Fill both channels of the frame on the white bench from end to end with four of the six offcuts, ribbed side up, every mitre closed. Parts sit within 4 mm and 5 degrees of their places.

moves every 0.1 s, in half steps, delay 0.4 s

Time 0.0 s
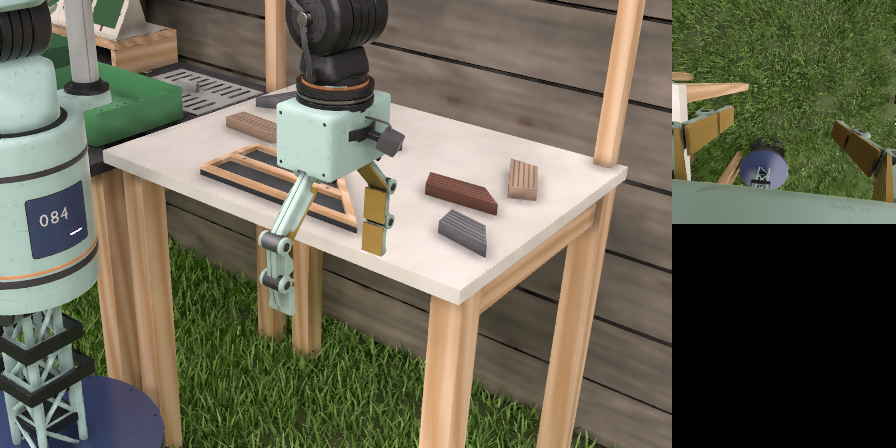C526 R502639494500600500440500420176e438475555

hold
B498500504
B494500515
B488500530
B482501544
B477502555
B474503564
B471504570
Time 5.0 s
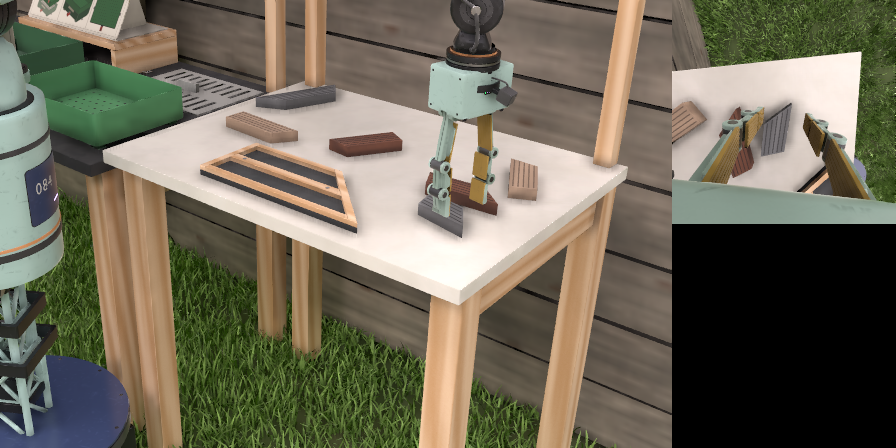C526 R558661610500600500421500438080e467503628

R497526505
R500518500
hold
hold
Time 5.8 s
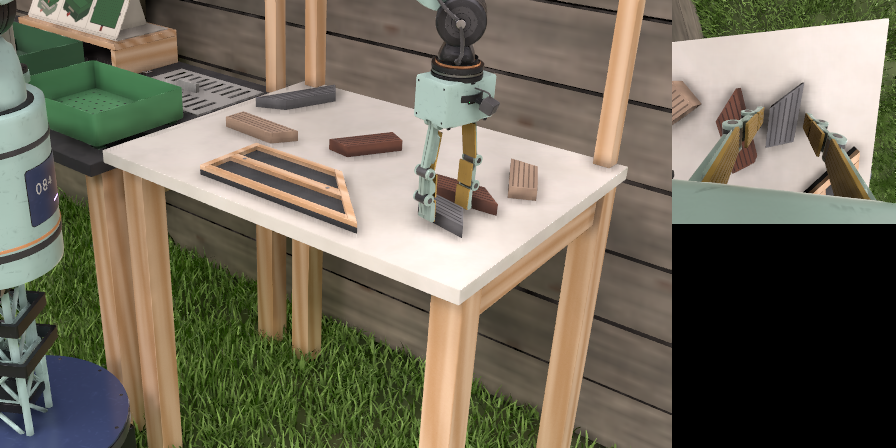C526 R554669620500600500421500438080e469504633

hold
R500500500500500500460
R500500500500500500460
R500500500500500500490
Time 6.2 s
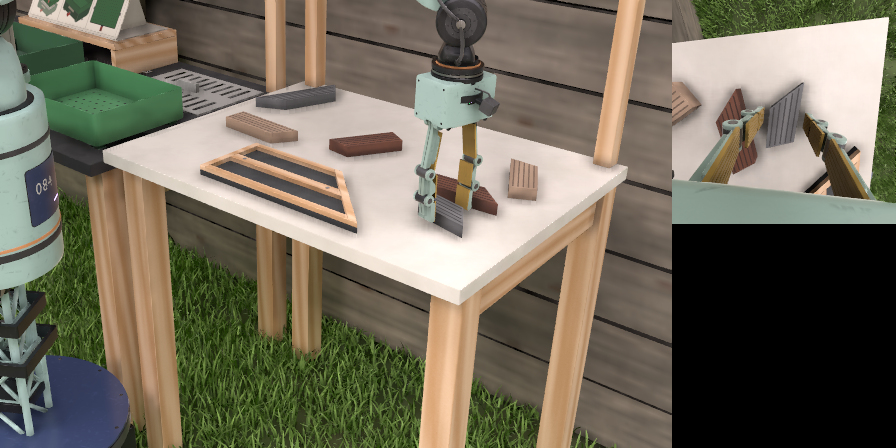C526 R554669620500600500421500439074e469504633

R500500500500500500490
R500500500500500500490
hold
hold
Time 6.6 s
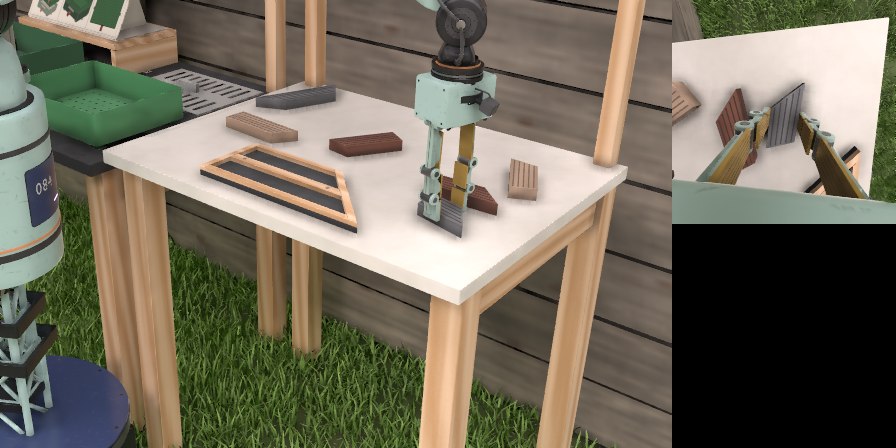C526 R554669620500600500421500439054e469504633

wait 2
R500486500
R500472500
R495450504
R490440507500498500500
R472442517
R454456528501496502500
R435474542501492502500
R423488552501490502500
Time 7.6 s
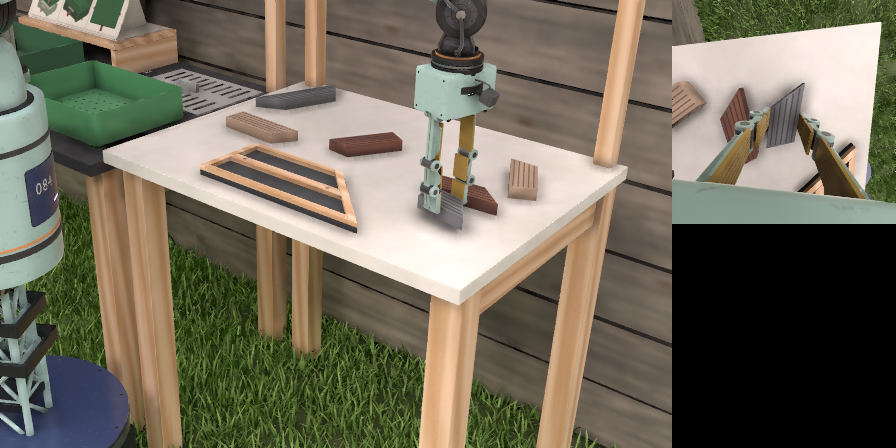C526 R554665620500600500421500439054e466500634

R414498556501490504500
R411500557501490504500
R411500557502490506500
R411500557502490506500
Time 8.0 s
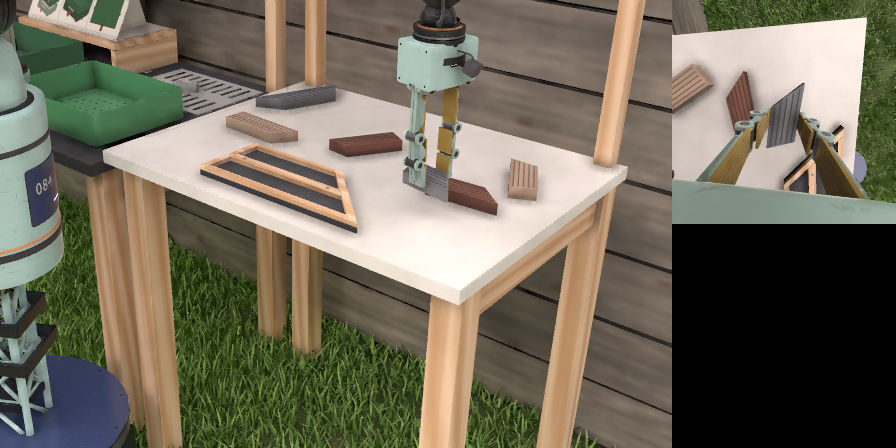C526 R545654626501600500423501436054e458489638

R412504555502490506500
R410508556501490504500
R414510556501490504500
R420510553501490504500
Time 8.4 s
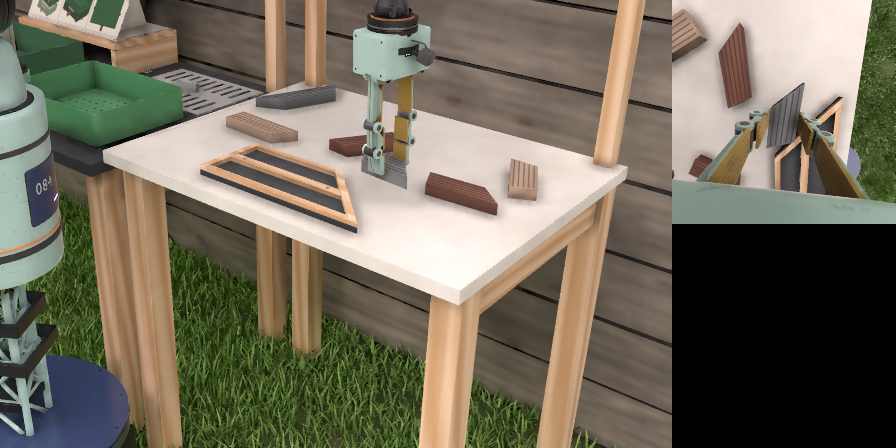C526 R526654639502600499428501430054e449478645

R433510542502492506500
R449508532504494505500
R470508519
R486504508
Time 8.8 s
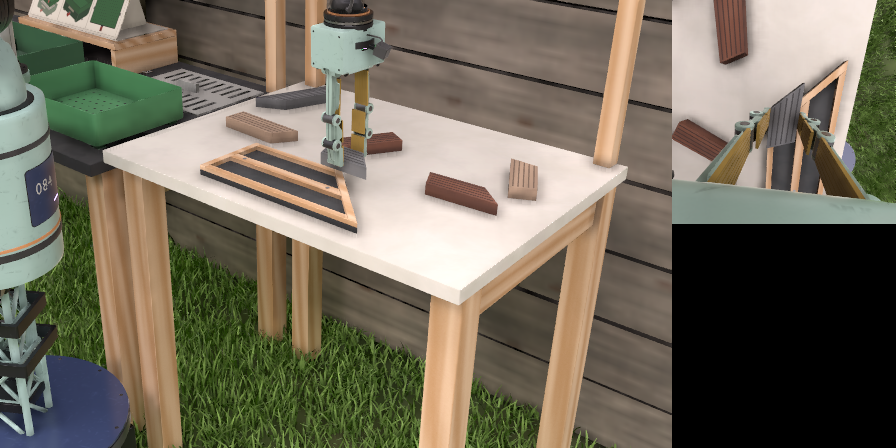C526 R506656651502600499434501425054e442471652

R497502503501500502500
hold
hold
hold
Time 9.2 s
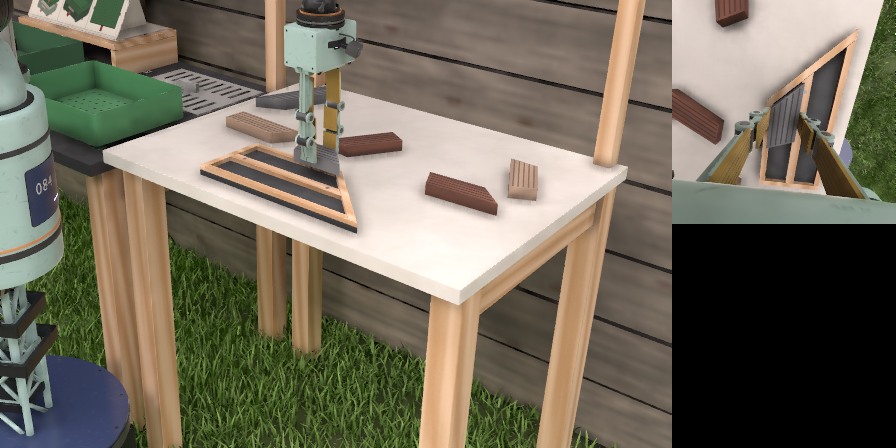C526 R495657658501600500437500422054e439469657

hold
hold
hold
R503504497
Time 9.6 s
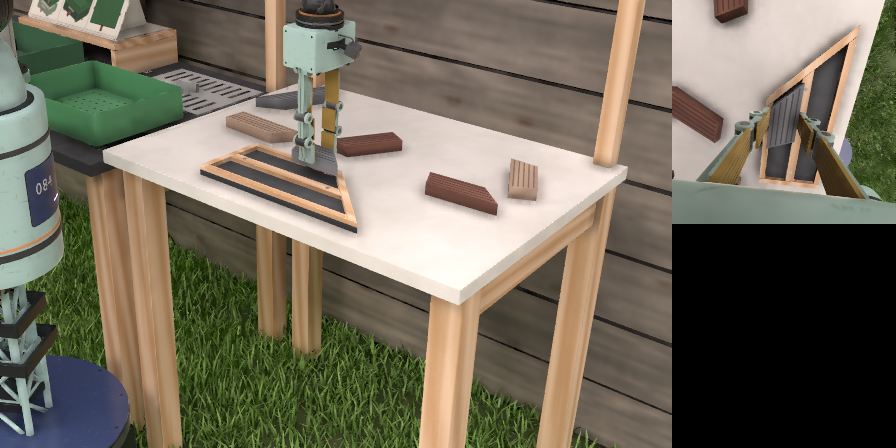C526 R495658658500600500437500422054e439469657

R505512494
R505518494
R501520498
R500518500
R500516500
R498514501
R500514500
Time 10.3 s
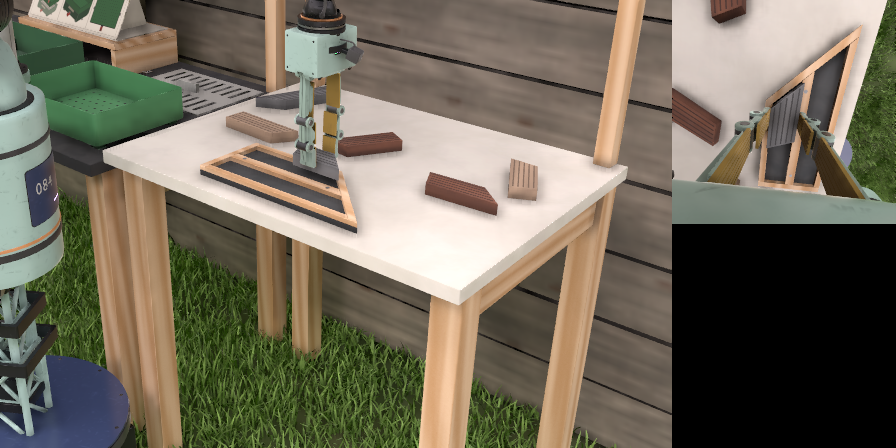C526 R495660658500600500437500422054e441471656

R500512500
R502508499
R500504500
hold
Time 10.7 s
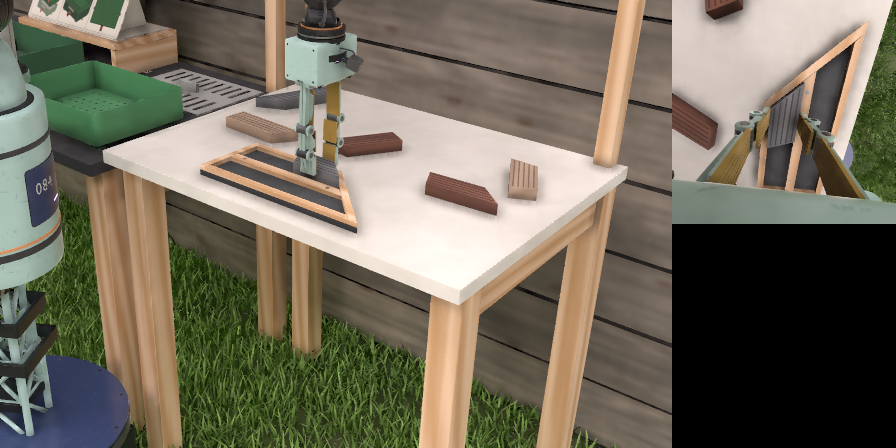C526 R495664657500600500437500422054e444473656

hold
R500502500500500500512
hold
hold
hold
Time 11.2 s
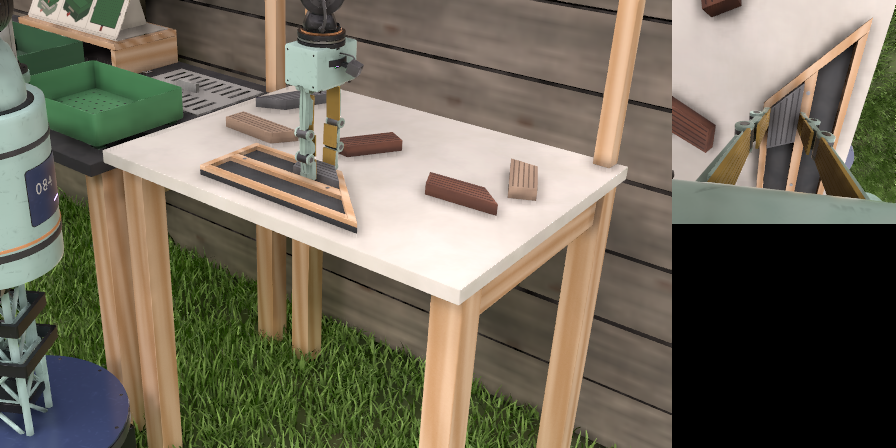C526 R495666658500600500437500422054e445474656

R500492500
R500482500
R501468504500496500500
R505458509500494500500
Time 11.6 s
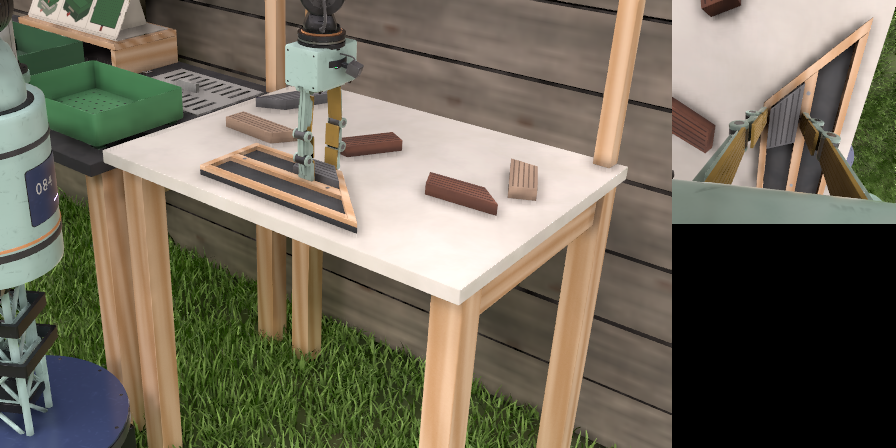C526 R495666658500600500437500422066e446475656

R514456525500484500514
R526464547500470500500
R539482570501458502500
R549494588501448502500
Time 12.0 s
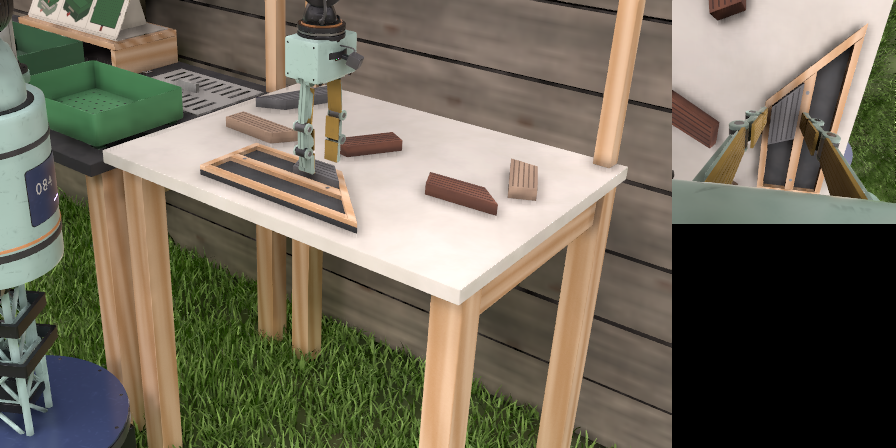C526 R496661658500600500439500421066e443472656

R551504597500442500500
R552510599500440500500
R554512599502438499500
R553516597504440499500
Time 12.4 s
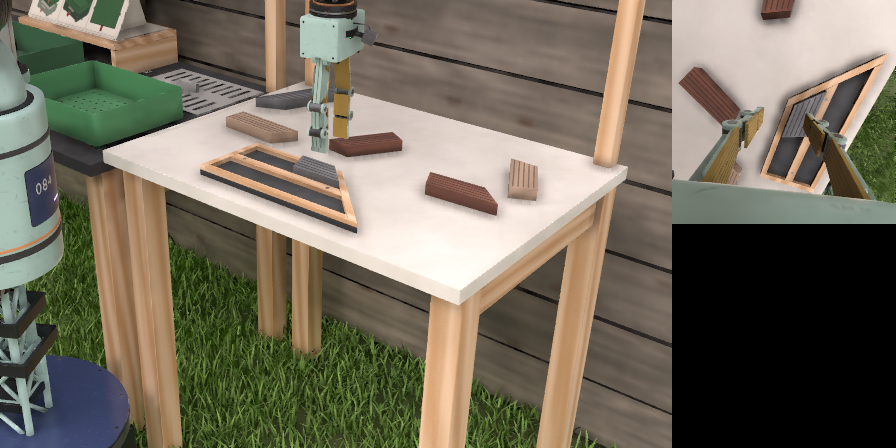C526 R502655669500600500460500408080e440469662

R547518588503446497500
R538518572503456497500
R527514550505470496500
R514510527505484496500
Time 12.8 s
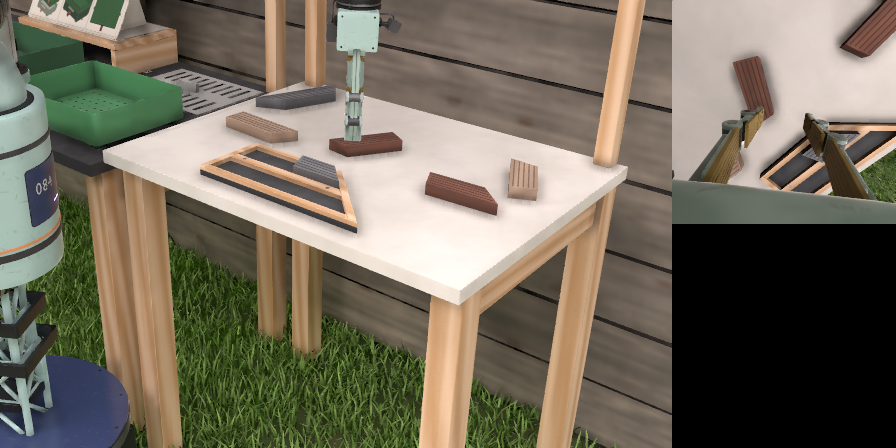C526 R514657691498600498505499400080e445476676

R505506511503494497500
hold
hold
R499500498
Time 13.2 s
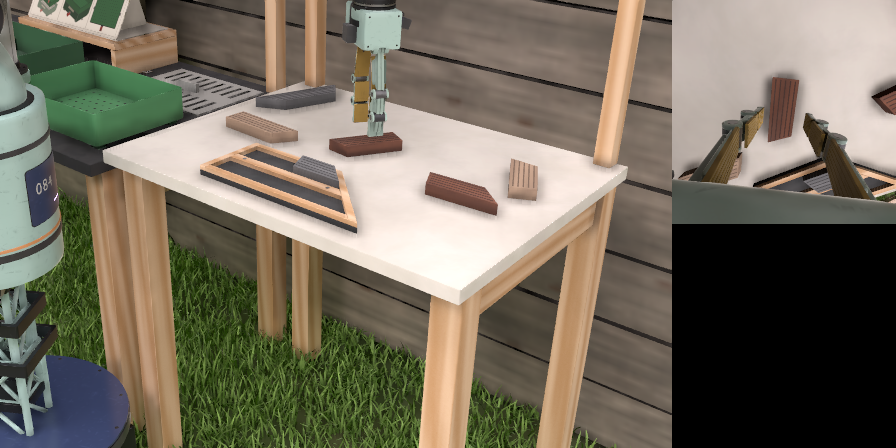C526 R521660705499600499534499406080e450483686

hold
hold
hold
hold
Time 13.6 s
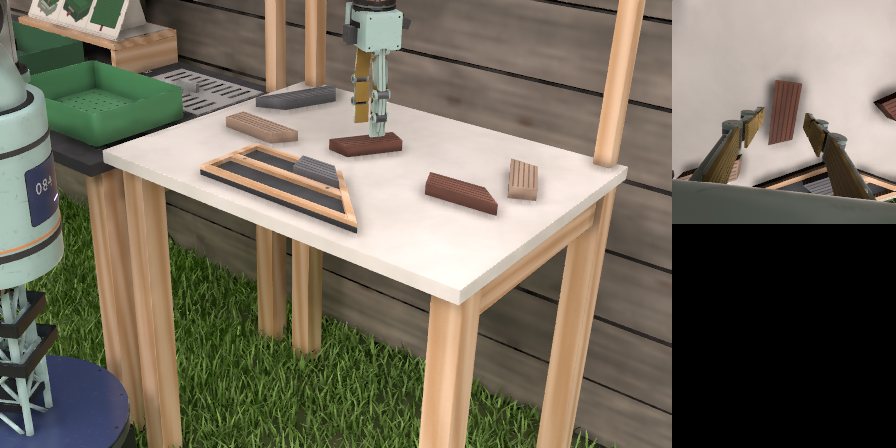C526 R521660706500600500535500406080e450484686

hold
hold
R502500499
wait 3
R499508498
R499518498
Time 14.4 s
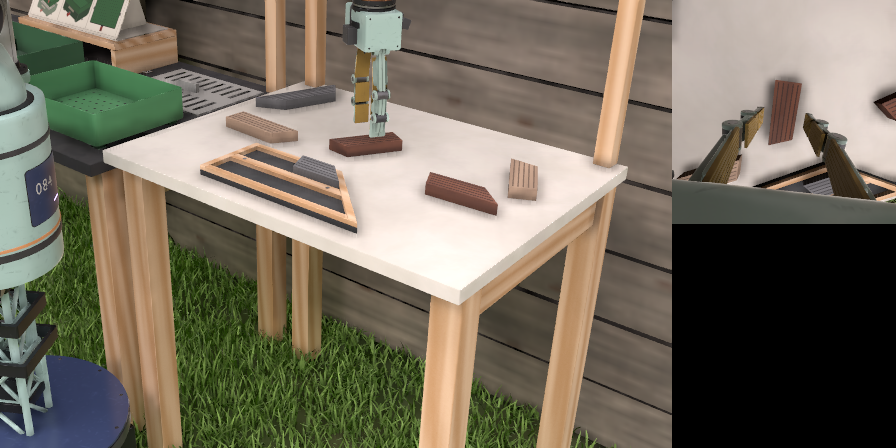C526 R521661705500600500535500406080e450484686

R499530498
R500534500
R500530500
R500520500
R500510500
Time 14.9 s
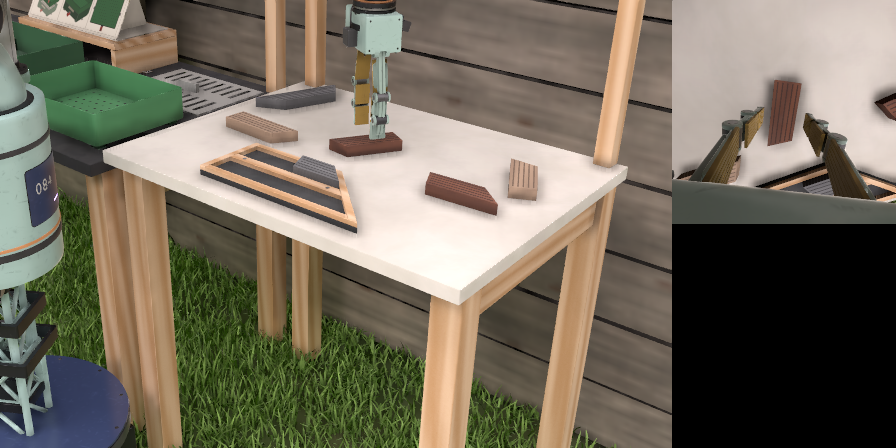C526 R521662705500600500535500406080e451485686

hold
R500500500
R500500500500500500460
R500500500500500500460
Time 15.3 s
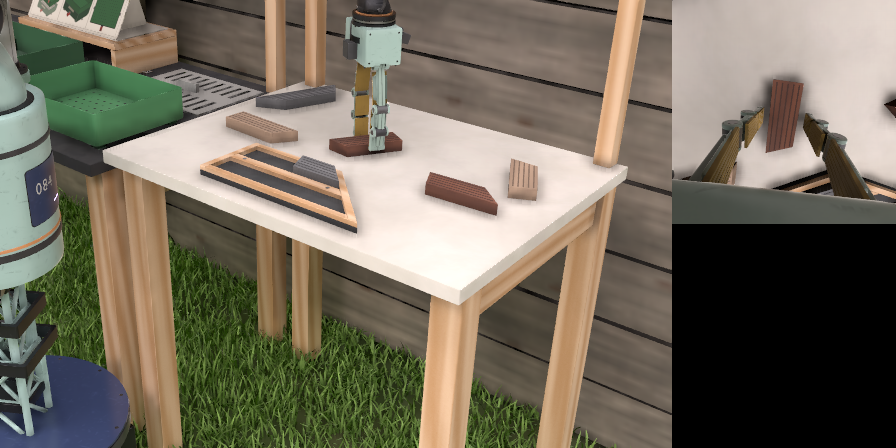C526 R521668705500600500535500406080e454489687

R500500500500500500460
R500500500500500500460
R500500500500500500460
R500500500500500500490
R500500500500500500490
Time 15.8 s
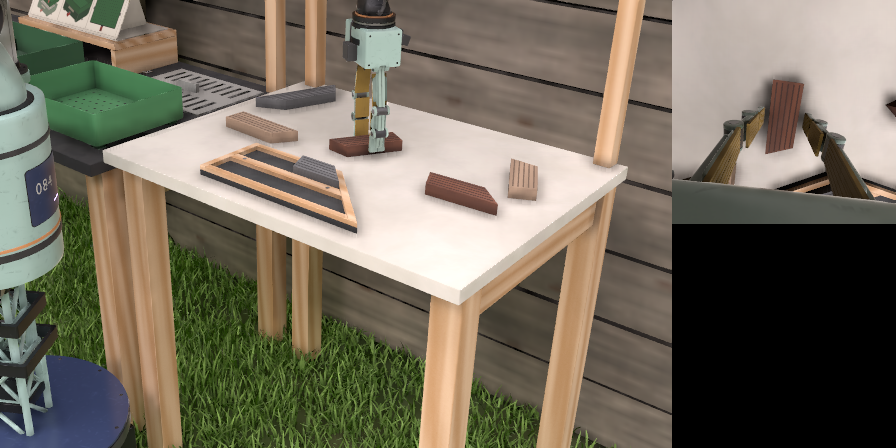C526 R521669705500600500535500406071e455489687

R500500500500500500490
hold
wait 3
R500486500
R500468500500498500500
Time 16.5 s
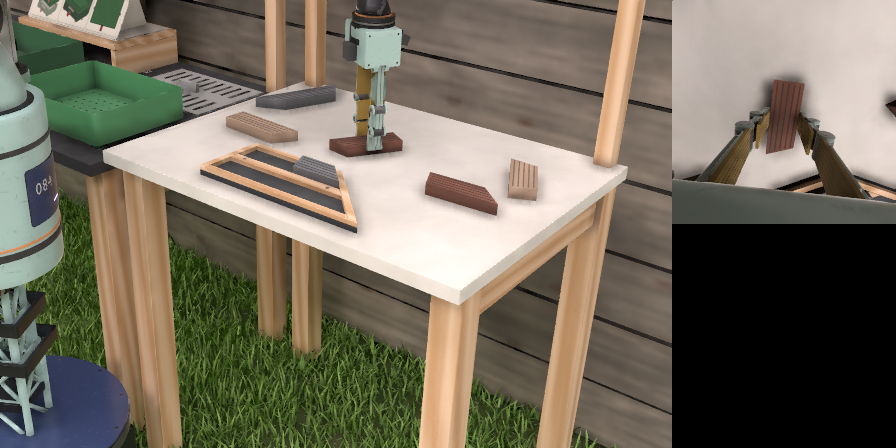C526 R521669705500600500535500406054e454489687

R498446499500494500500
R493436496500490500500
R480442489501478502500
R468458482501462502500
R457480475501450502500
R450492471500440500500
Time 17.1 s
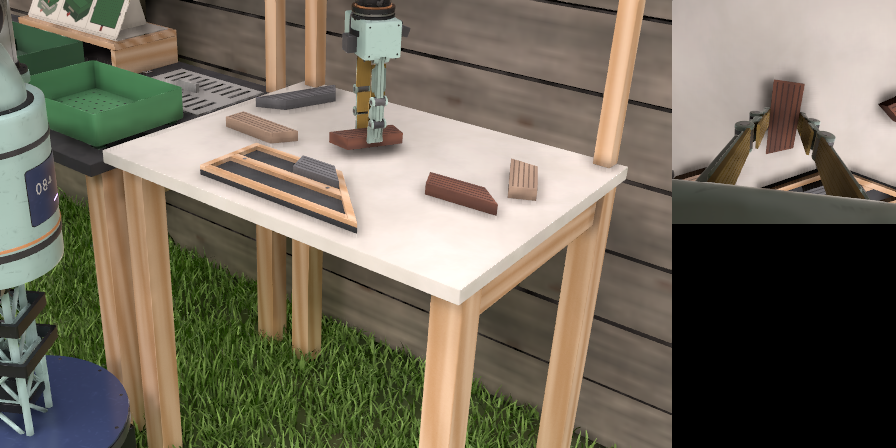C526 R521663705500600500537500407054e451485686

R445500468499436502500
R443498469499436502500
R445498470499434502500
R445498470499434502500
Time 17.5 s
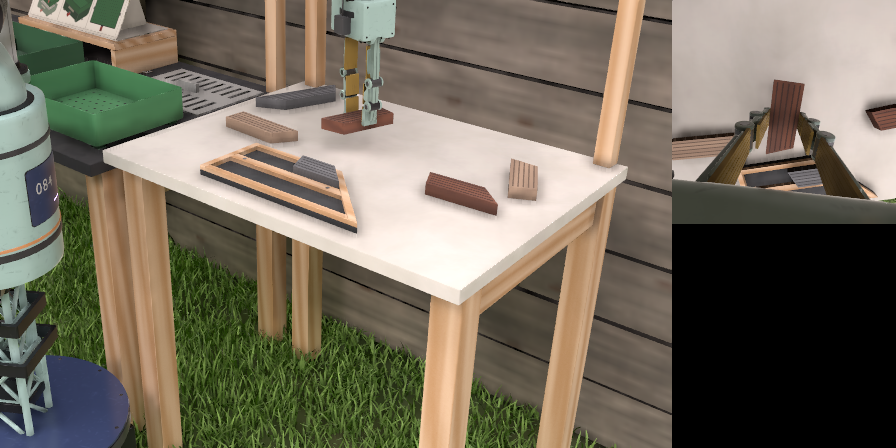C526 R515654702501600501560500420054e444476683

R445498468497434503500
R443500469497436503500
R445500468499436502500
R445500468499434502500
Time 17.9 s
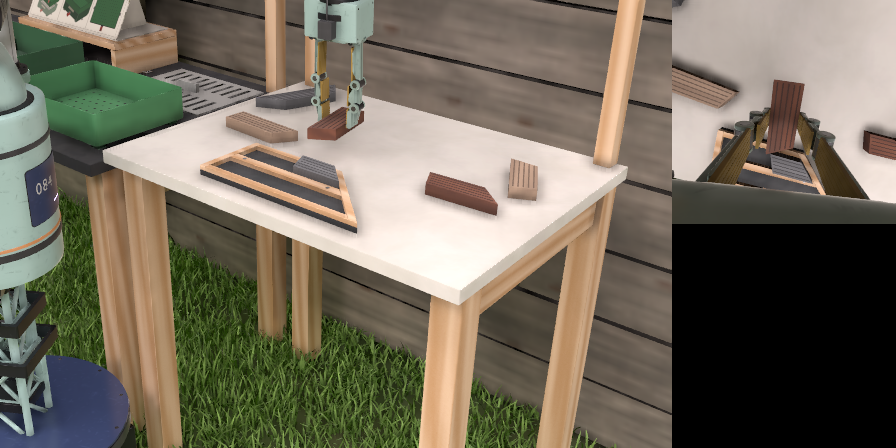C526 R503654695501600501591499458054e438471679

R443502469499434502500
R443504471499434502500
R445508470499436502500
R448512471499440502500
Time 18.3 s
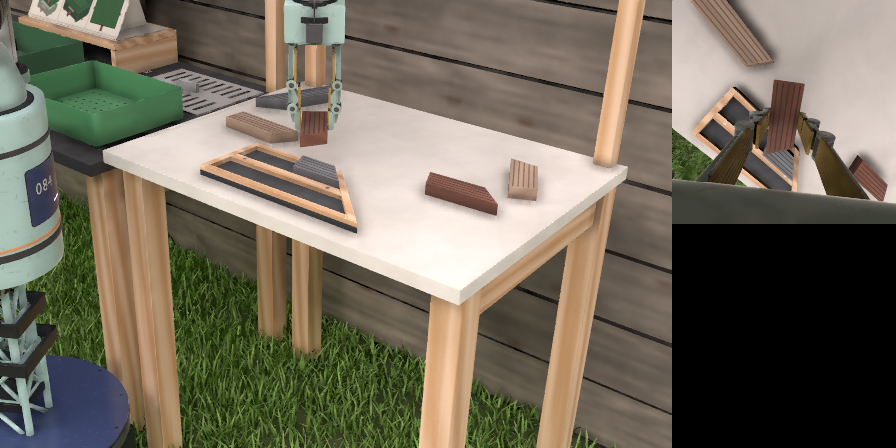C526 R491654688501600500600499507054e434466676

R457512475499448502500
R465508481499460502500
R480506489499476502500
R490504495499488502500
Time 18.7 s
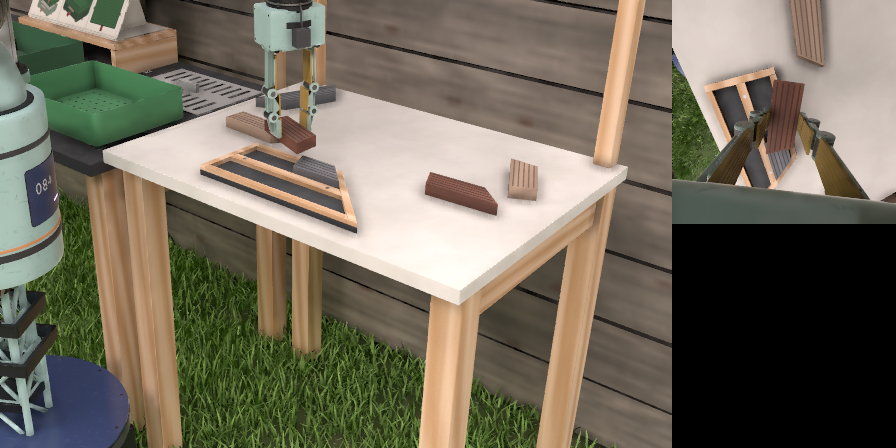C526 R479655681501600500584499554054e430463672

hold
hold
hold
hold
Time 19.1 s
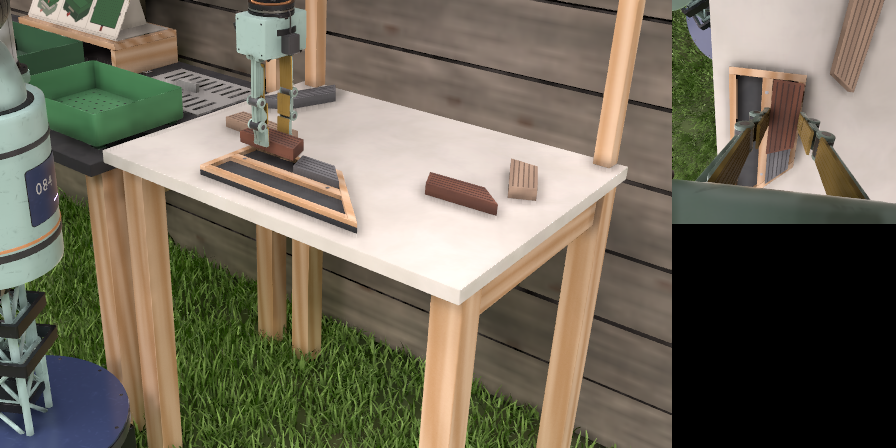C526 R471657677501600500565499576054e430462670

hold
hold
hold
R498504501
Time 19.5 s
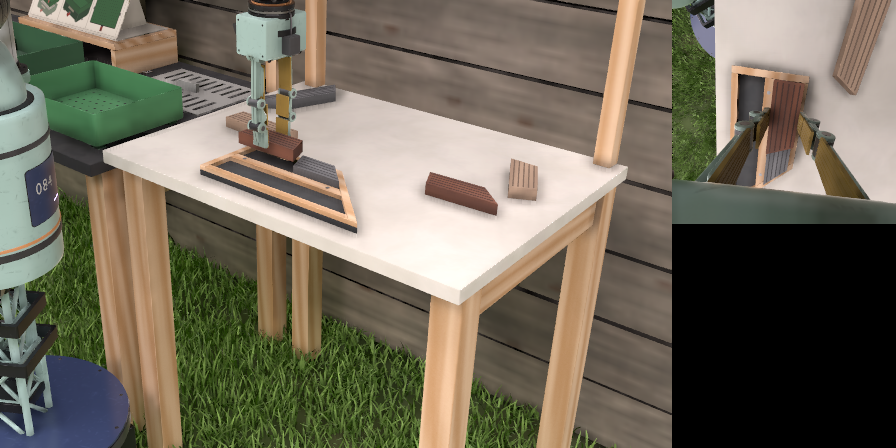C526 R471658677500600500562500578054e430463670

R498510501
R498518501
R500520500
R500518500
R500514500
R500514500
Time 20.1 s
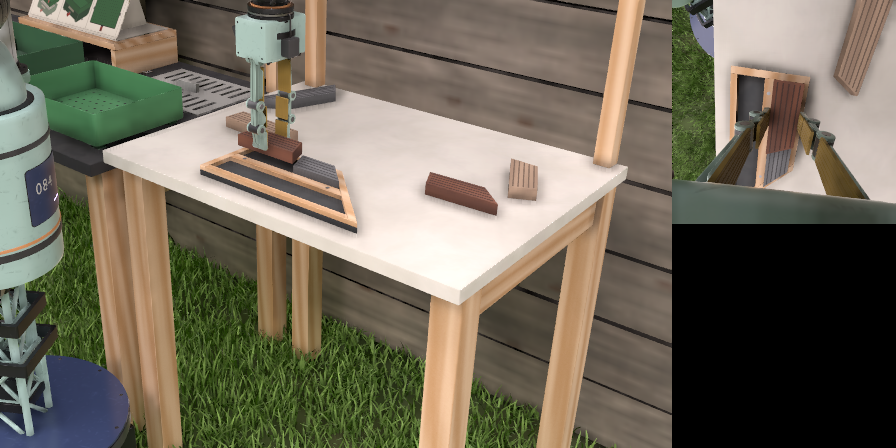C526 R471659677500600500562500578054e431463670

R500514500
R500510500
R502506499
R502504499
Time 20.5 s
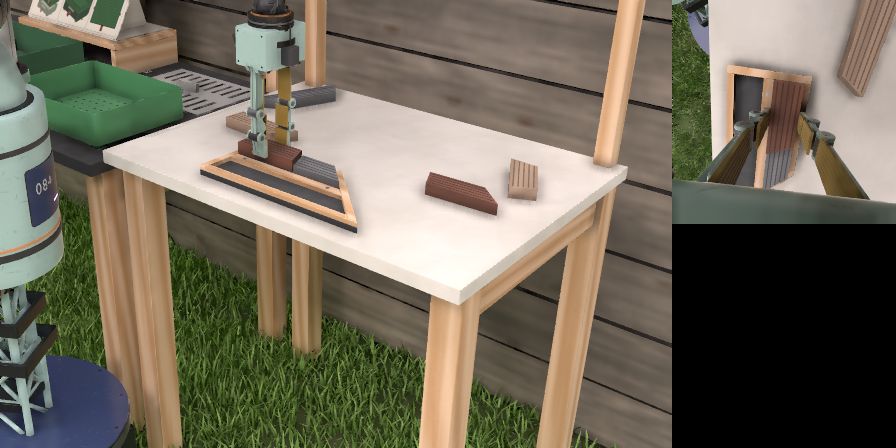C526 R470663677500600500562500578054e435466671

hold
hold
R500500500500500500512
hold
